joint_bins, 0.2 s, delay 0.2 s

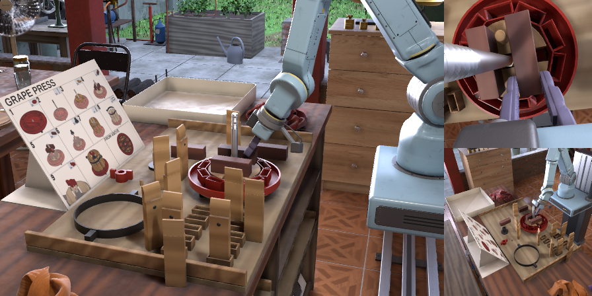R joints -17 30 2 139 36 -23 -7, 477 107 117, 50 0 -86, 0 -100 0, 27. Torso joints 583. Base. Camera 167 1302 621, 28 -88 -37, -95 -30 0

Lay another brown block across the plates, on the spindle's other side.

129 131 130 129 127 124 131 1 128 128 128 128
